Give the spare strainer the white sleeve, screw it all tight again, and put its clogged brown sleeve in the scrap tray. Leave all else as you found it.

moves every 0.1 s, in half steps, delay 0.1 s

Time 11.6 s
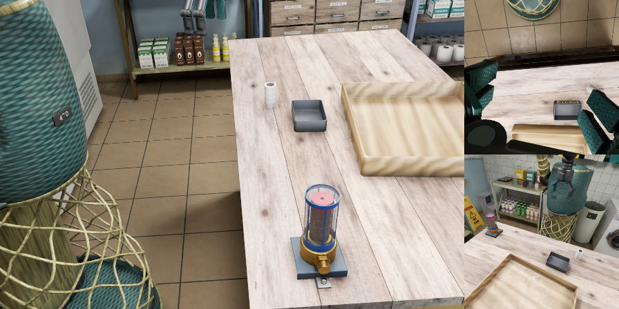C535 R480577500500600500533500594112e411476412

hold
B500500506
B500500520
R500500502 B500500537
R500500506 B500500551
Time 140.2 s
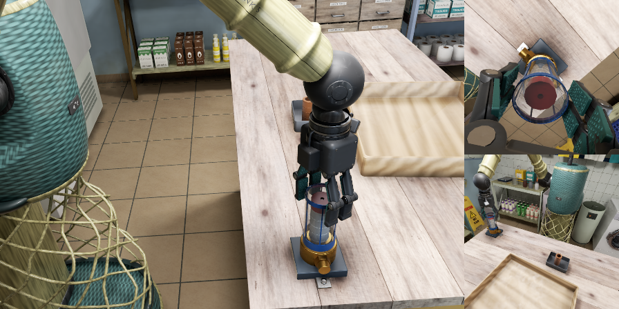C535 R533624393500600500567500425070e440491388

R502498502500390500500e485530414
R500498502502390500500
R500500500502390500500e489538419
R500500500500390500500
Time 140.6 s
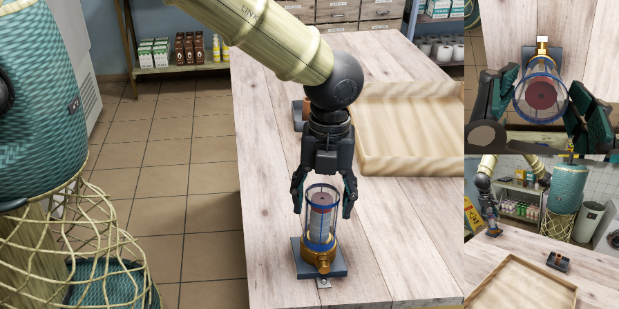C535 R533623394500600500599500489070e437496375

R500500502500392502500e493544430
R500500502500392502500
R498502500502390500500e491546437
R498500502502390500500
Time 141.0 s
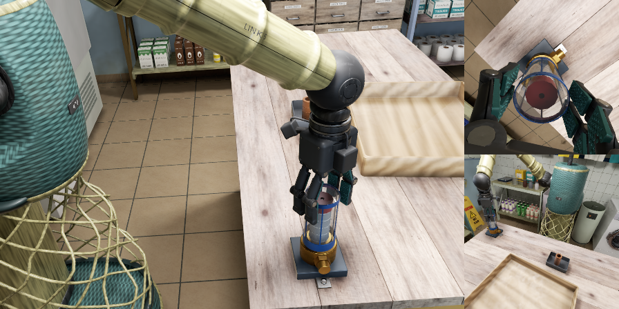C535 R533623394500600499575500566070e436505360

R500498502500390500500e493546448
R502500502500390500500
R500500500502390500500e496546457
R500500500502390500500
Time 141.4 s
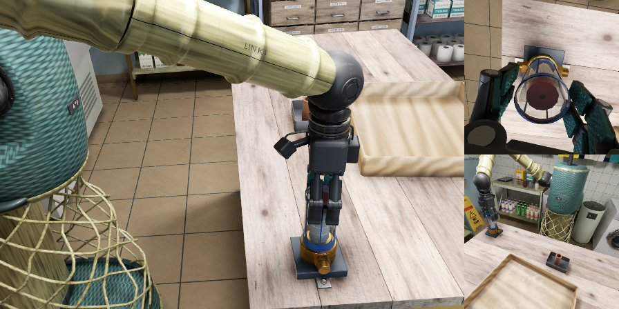C535 R533623394500600500501500600070e434515348

R500500502500390500500e498542465
R500500502500392500500
R500500502500394500500e499536473
R500500502500396500500
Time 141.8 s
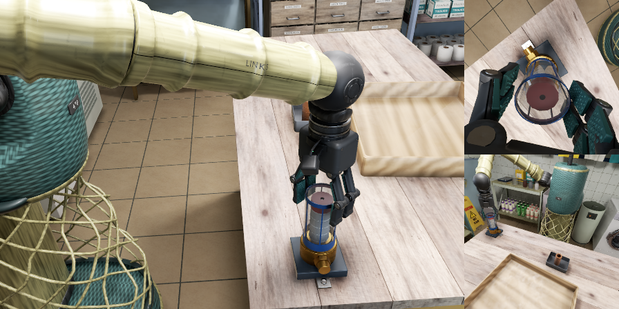C535 R533623394500600500427500568070e434524341

R498500502502396500500e500534478
R500498502502396500500
R500500500500396500500e499530482
R500500500500394500500
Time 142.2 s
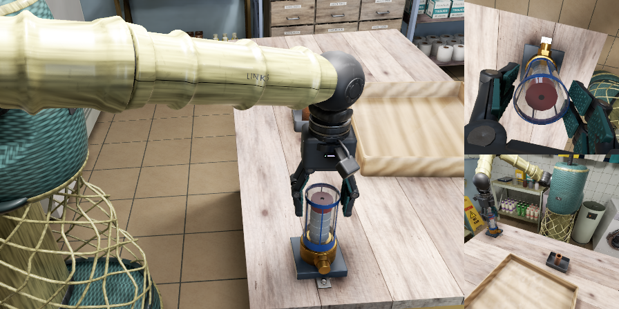C535 R533623394500600501400500495070e433531336

R500500502500394500500e501528486
R500498502500396500500
R500498502500396500500e502526488
R500498502500394500500
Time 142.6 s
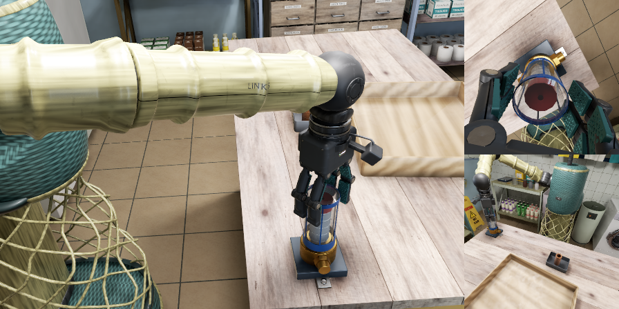C535 R533623394500600500434500425070e434537333

R498500502502394502500e500524488
R500500500502416500474
R500500500500456500500
hold
